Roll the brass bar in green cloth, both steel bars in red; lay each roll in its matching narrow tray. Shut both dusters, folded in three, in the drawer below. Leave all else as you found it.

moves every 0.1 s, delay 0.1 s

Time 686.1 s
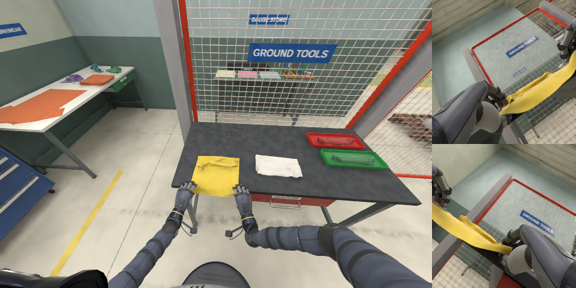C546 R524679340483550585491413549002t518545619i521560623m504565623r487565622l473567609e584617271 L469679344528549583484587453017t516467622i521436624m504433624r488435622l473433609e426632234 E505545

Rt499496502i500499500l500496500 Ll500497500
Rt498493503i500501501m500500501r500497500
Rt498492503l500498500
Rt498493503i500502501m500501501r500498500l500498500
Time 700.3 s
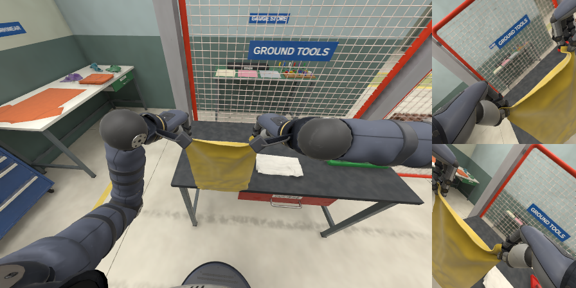C546 R532577332493594532481467593000t516543625i521554627m508549626r487547622l473549609e620537279 L474577336510594531470533410000t514457624i522450626m504453625r488453621l472451609e429610293 E505545

R500525500e500523501 L500525500e498523496
R500521500e500521500 L500521500e500521499
R500518499e500519500 L500517500e501518502
R500513500e500515499 L500512500e502514507
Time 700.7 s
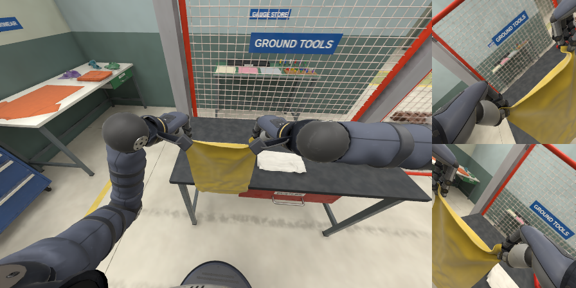C546 R532578332493594532481467593000t516543625i521554627m508549626r487547622l473549609e620539279 L475578336510594531470533410000t514457624i522450626m504453625r488453621l472451609e428612292 E505545

Re500507499 Le502507506
R500500500
hold
hold
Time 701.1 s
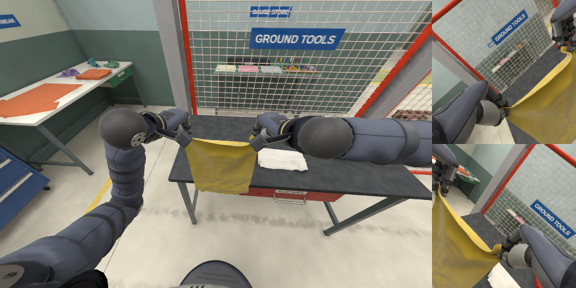C546 R532576332493594532481467593000t516543625i521554627m508549626r487547622l473549609e620538278 L475576336511594531470533410000t514457624i522450626m504453625r488453621l472451609e429611294 E505545

hold
L500501500
hold
hold
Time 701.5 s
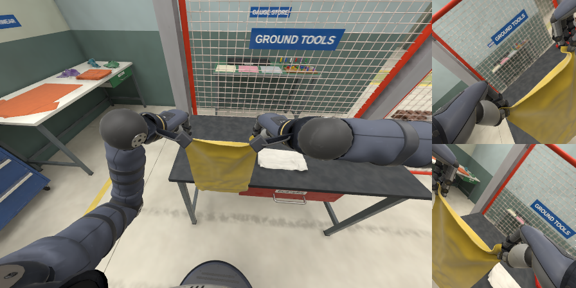C546 R532576332493594532481467593000t516543625i521554627m508550626r487547622l473549609e620538278 L475577336510594531470533410000t514457624i522450626m504453625r488453621l472451609e429611293 E505545

hold
R501500507501500500500 L500500506501500500500e490498500
R501501515502500500500 L500501514502500499500e482496499
R501504520503500500500 L500504519503501499500e485500496
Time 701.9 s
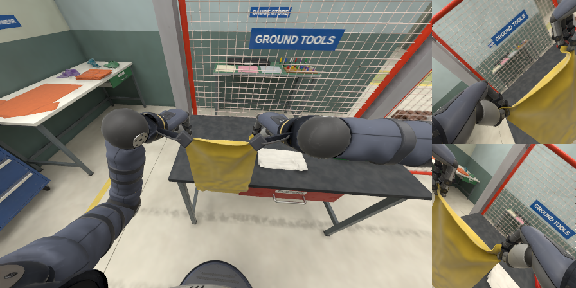C546 R532577335493594534482466592000t516543625i521554627m508550626r487547622l473549609e619539279 L475577339511594533470534411000t514457624i522450626m504453625r488453621l472451609e425610294 E505545

R501506523504500501500 L501506522504501499500e492504493
R502507523505500501500 L501507523505500498500
R503508522506500501500 L502509522506500498500
R502511521507500501500 L501511521506500498500
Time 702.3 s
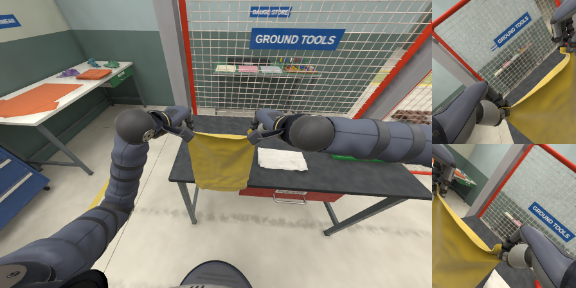C546 R533580346492591540482459589000t516543625i521554627m508549626r487547622l473549609e619543280 L475580349513591539471541414000t514457624i522450626m504453625r488453621l472451609e422612289 E505545

R502513521507500501500 L501512521506500498500
R501513521506500501500 L500513521506500498500
R501514521506500502500 L501514521506500498500
R502515520506500502500 L501515520506500498500
